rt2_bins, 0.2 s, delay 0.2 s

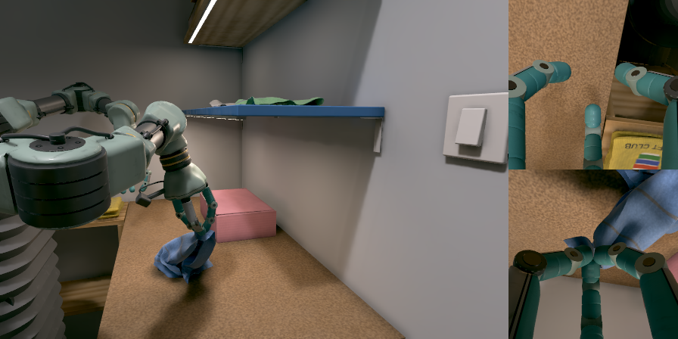R 557 -139 137, 31 4 -95, 24 96 12, 0, tips 0 -8 143, 6 5 144, -6 0 142. L 398 260 149, 6 -18 -98, -80 -59 6, 48, tips 0 32 146, 28 -16 147, -28 -16 147. Base. Camera 458 -804 385, 31 94 -17, 95 -31 1

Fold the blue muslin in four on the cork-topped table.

0 133 119 117 121 130 142 233 128 128 128 128 128 128 128 128 128 128 128 128 128 128 128 168 128 128 128 128 128 128 128 128 128 128 128 128
